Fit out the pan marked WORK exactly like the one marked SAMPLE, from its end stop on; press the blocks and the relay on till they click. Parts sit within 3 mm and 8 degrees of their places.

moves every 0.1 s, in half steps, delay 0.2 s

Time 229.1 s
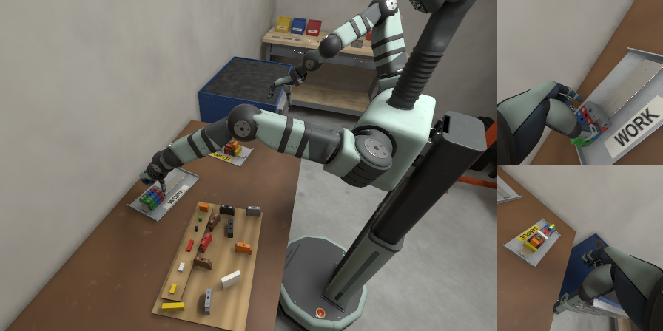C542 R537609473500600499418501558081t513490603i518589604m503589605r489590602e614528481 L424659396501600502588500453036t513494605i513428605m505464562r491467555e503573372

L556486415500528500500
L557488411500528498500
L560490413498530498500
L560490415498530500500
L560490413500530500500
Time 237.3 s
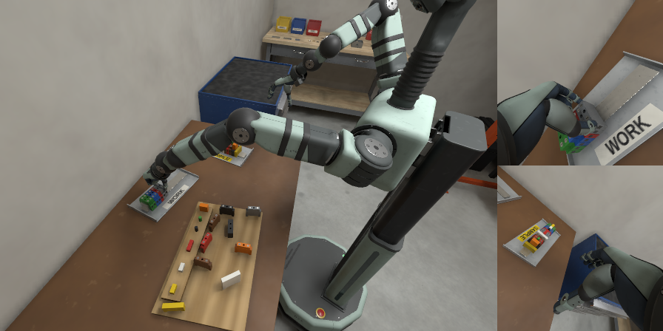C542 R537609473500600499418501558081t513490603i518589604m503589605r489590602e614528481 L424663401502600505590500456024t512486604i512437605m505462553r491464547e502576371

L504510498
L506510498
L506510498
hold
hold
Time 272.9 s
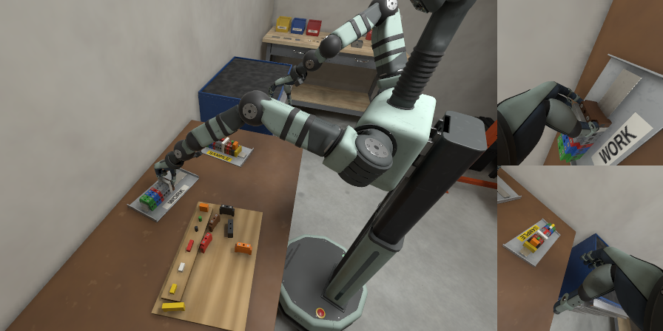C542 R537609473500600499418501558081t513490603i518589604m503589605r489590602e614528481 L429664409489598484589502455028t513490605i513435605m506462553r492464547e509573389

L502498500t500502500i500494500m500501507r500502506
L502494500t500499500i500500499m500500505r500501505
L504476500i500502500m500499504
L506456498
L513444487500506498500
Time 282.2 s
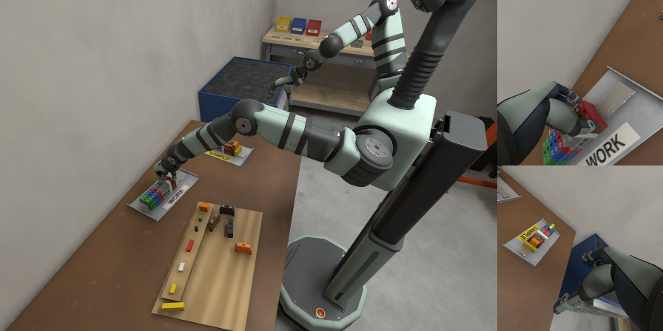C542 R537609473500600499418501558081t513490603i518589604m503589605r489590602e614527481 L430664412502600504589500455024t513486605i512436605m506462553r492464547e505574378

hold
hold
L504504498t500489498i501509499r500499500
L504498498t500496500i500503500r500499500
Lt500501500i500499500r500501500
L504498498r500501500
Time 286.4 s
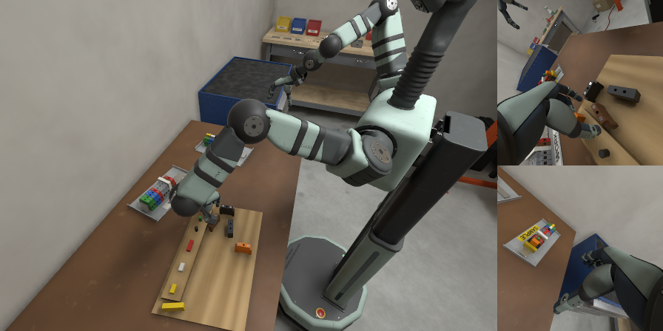C542 R537609473500600499418501558081t513490603i518589604m503589605r489590602e614528481 L478657367500600500457500410036t513495605i513428605m506464562r492466555e505562354

hold
hold
hold
L504514500t500498500i500502500
L506528500500498500500i500504500
L506532498t500493500i500508500m500500498r500500499
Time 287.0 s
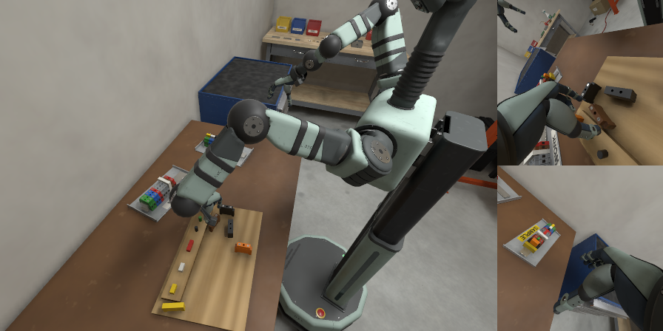C542 R537609473500600499418501558081t513490603i518589604m503589605r489590602e614528481 L479657367500600500455500411036t513495605i513428605m506464562r492466555e505562354

L504526498t500499500i500501500m499500500r500500501
L502516500t500499500m500500501
Lt500501500r500500501
hold
hold
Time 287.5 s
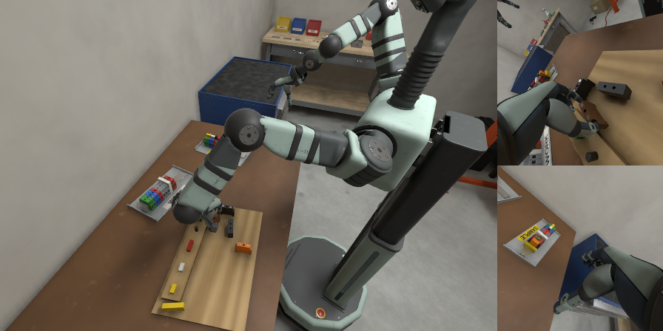C542 R537609473500600499418501558081t513490603i518589604m503589605r489590602e614528481 L479664366501600500456500410030t513491605i513432605m505464562r492466555e503567354

Lt500497499i500504500
Lt500496499i500505500
Lt500495500i500505500
Lt499495500i499505500
Lt499500500i499500500
Lt500496500i500505500m500500499r500500499
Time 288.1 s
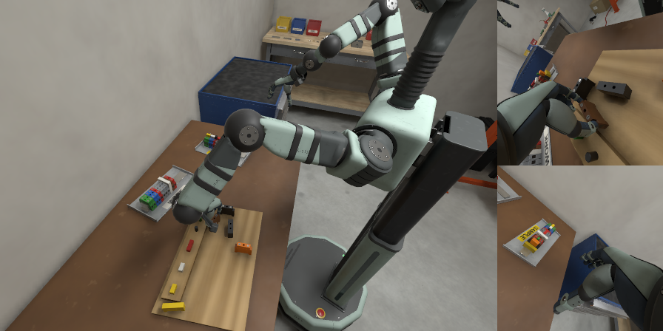C542 R537609473500600499418501558081t513490603i518589604m503589605r489590602e614528481 L479664366500600500456500410026t513488604i513435605m506464563r492466556e503567354

Lt501491499i501510499m500500497r500500497
Lt501487498i502513498
L504486500m500500497
L504468500t501486498i502514497m500500497r500500498
L498448506500498500500r500500498
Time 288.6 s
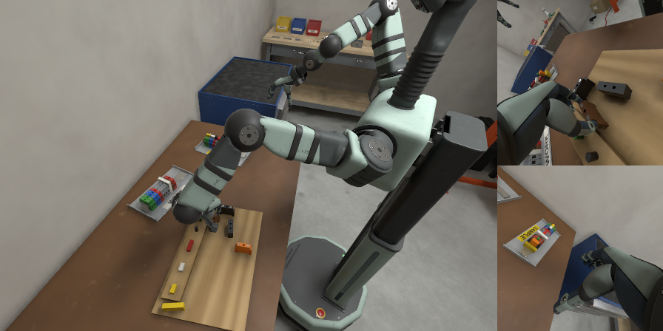C542 R537609473500600499418501558081t513490603i518589604m503589605r489590602e614528481 L479664366500600500456500410024t512487604i512436605m506464561r492466554e503567354

L491432516500494500500m500500497r500500498
L483440523498486500500r500500498
L477464527500476500500
L474484531500468500500m500500498r500500498
L468492536500464500500
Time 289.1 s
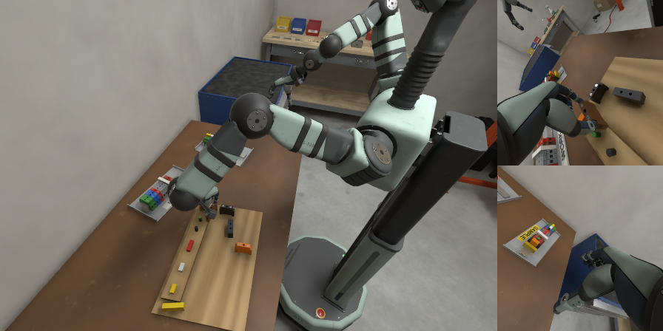C542 R537609473500600499418501558081t513490603i518589604m503589605r489590602e614528481 L477651369500600500461500408024t513486604i513437605m506464556r492466551e506558354

L464492542500462500500
L464492542500464502500m500499498r500499498
L466492544500464502500
L466492544500464502500
L464494542500464502500
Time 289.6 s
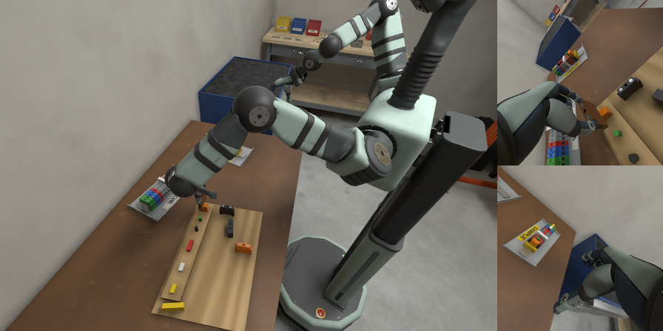C542 R537609473501600499418501558081t513490603i518589604m503589605r489590602e614528481 L467648379501600500492500400024t513486604i513437605m506463554r492466549e508555355

L464496542500464502500t502486498r500499499
L464496542500464500500
L464496540500464500500
L464496542500464502500
L464498542500464502500
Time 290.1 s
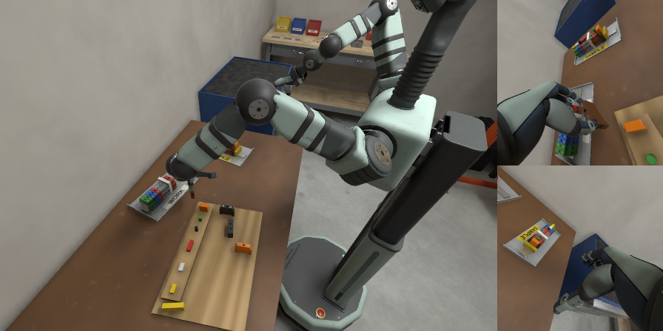C542 R537609473500600499418501558081t513490603i518589604m503589605r489590602e614528481 L458647389501600500523500403024t513486604i513437605m506463553r492464547e508554361

L464498542500464502500
L464500542500464502500
L466502542500464502500
L466502542500464502500
L466502542500466502500
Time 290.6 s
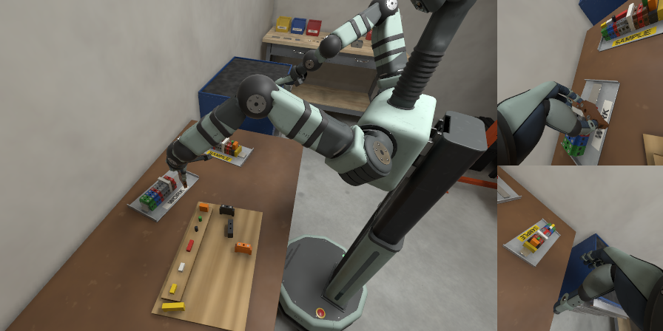C542 R537609473500600499418501558081t513490603i518589604m503589605r489590602e614527481 L446647402501600501557500418024t513486604i513437605m506463553r492464546e509555368

L464502542500466502500
L468502538500464502500
L475504529500464502500
L481516523500470500500
L485534519500480500500
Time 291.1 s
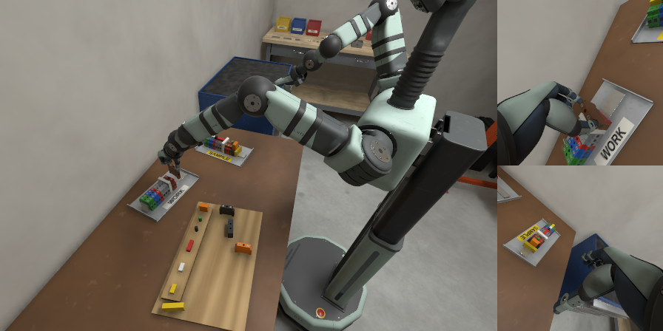C542 R537609473500600499418501558081t513490603i518589604m503589605r489590602e614527481 L437649412500600501579501438024t513486604i513437605m506463553r492464546e509559378

L493548510500490502500
L502548500
L506534496
L506514496500500500500
hold
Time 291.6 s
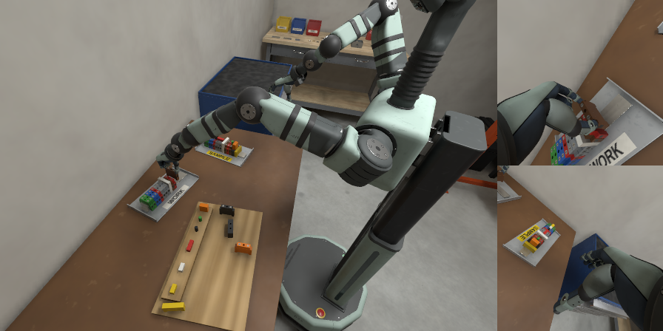C542 R537609473500600499418501558081t513490603i518589604m503589605r489590602e614527481 L432658417500600501589501455024t513486604i513437605m506463553r492464546e508569383

hold
hold
L498502492
L495506486500500498500
L495508486
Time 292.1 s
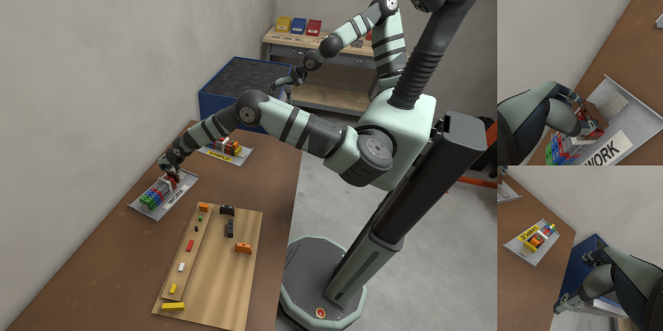C542 R537609473500600499418501558081t513490603i518589604m503589605r489590602e614527481 L432660416500600501589501455024t513486604i513437605m506463553r492464546e507570383

L500510492
L502510498
L504510498
L504508498
L506510498
